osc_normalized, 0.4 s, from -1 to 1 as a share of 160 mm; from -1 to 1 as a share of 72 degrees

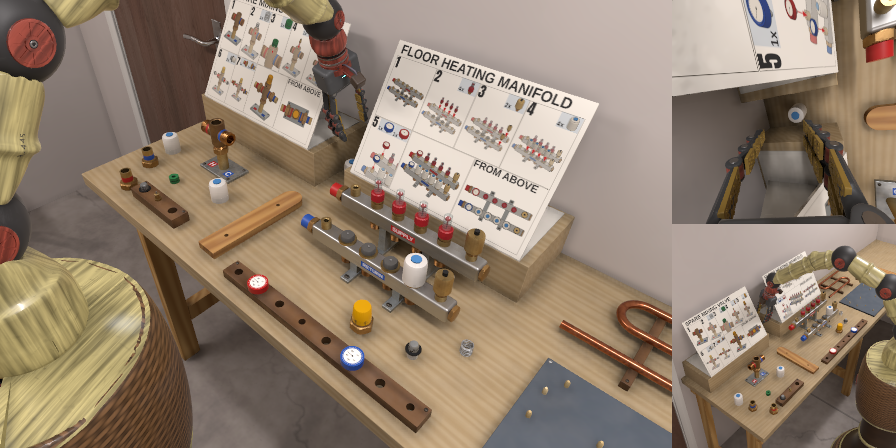R 800 -181 166, 30 -11 -95, -82 48 -31, 62. Base. Camera -201 -558 760, 70 29 -65, 38 -92 0

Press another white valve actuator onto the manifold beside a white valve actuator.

[0.002, -0.002, -0.042, -0.004, -0.011, -0.002, 0.06, 0.000, 0.000, 0.000]
